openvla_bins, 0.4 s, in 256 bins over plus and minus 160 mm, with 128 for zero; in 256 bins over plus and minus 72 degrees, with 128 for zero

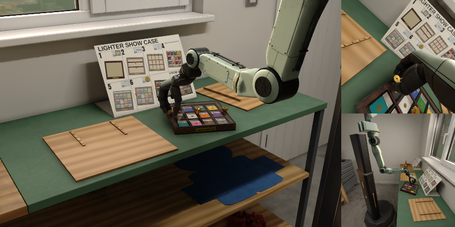R 2 -15 1484, 0 91 40, -65 -31 70, 27, tips 19 33 149, 31 79 150, 8 79 150, -13 48 79. Base. Camera 629, 1 -92 -40

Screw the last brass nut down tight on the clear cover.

129 128 129 128 88 110 60 128 128 128 128 128 128 128 128 128 128 128 128 128 128 128
